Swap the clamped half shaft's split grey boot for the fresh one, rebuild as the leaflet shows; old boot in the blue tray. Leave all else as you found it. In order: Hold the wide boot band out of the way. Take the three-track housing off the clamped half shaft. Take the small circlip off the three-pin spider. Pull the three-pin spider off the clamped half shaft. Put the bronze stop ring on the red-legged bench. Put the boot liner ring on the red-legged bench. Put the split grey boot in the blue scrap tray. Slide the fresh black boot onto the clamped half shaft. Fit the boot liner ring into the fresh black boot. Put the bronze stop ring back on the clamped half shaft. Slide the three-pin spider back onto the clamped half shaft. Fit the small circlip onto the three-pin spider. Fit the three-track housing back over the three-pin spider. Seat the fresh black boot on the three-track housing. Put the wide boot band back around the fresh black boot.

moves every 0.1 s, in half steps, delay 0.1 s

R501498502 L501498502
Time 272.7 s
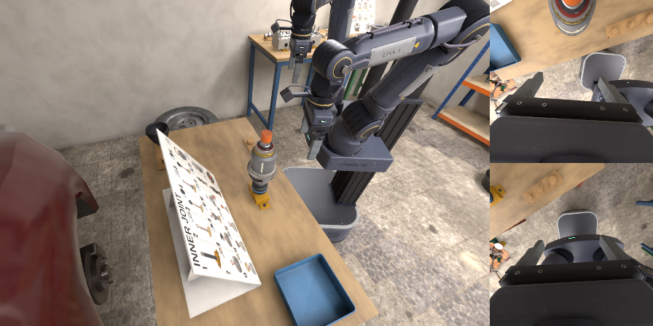C545 R547590452500600500503500600110e595526513 L547603367500600500503500600110e621529389

B502503503
B508512511
R502500499 B515524522
B522536533
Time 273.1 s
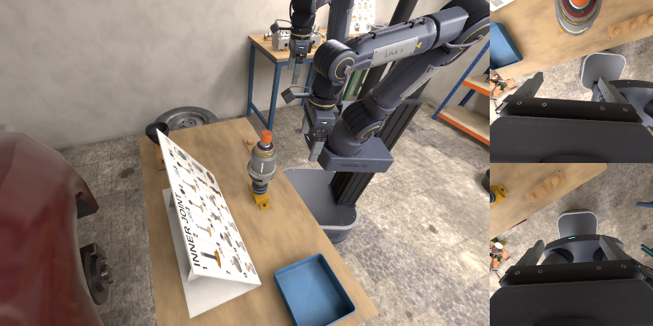C545 R546590448500600500501500600110e593526511 L547602363500600500501500600110e620529387

B528545542
B531551547
B533555551
B533556552
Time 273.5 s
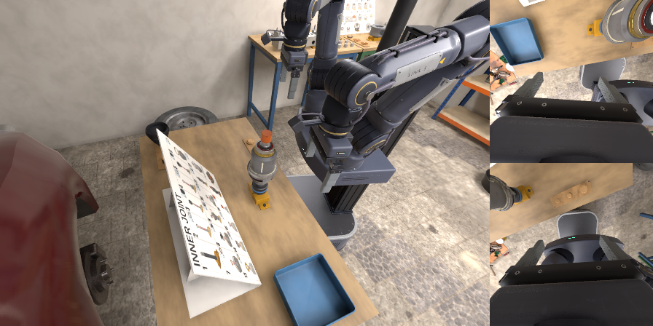C545 R536590419500600500489500599110e577526491 L548603335500600500489500599110e618529370

B531551548
B528545542
B523536534
B516526524
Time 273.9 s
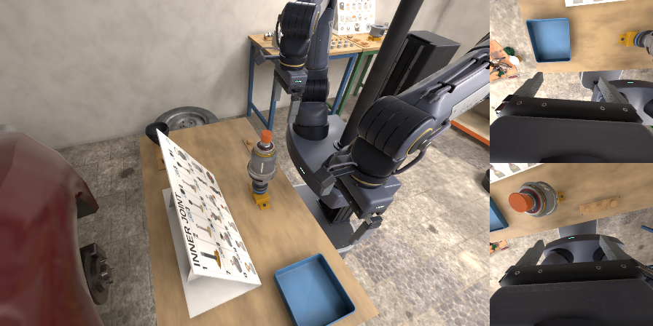C545 R530590390500600500477500597110e561526463 L552603308500600500477500597110e618529349

B508513513
hold
hold
hold
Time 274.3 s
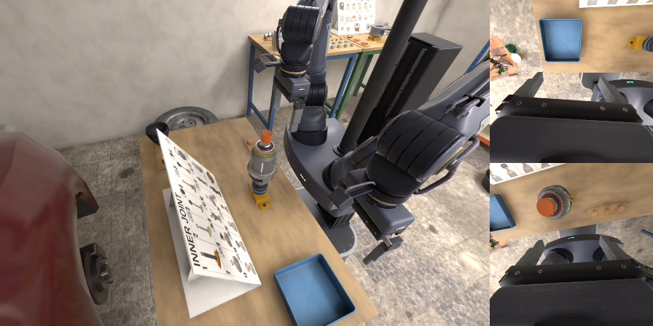C545 R530590380500600500472500596110e556526453 L555603299500600500472500596110e619529342

hold
L502500499
hold
hold
hold
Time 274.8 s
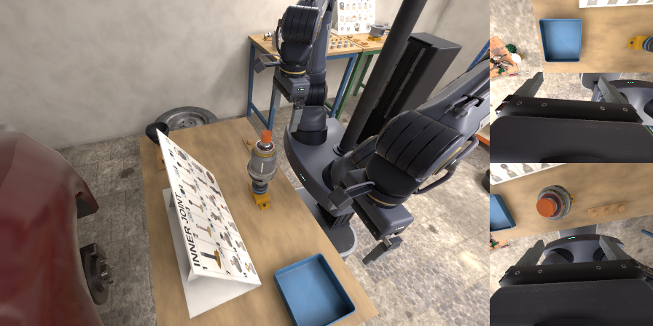C545 R529590380500600500472500596110e556526453 L555603299500600500472500596110e618529342

R487498515500498500486 L497502508501504506500
R473494531 L492504515503508512500
R451492550500496500500 L485508525507514519500
R438490564500494500500 L480510532507518523500
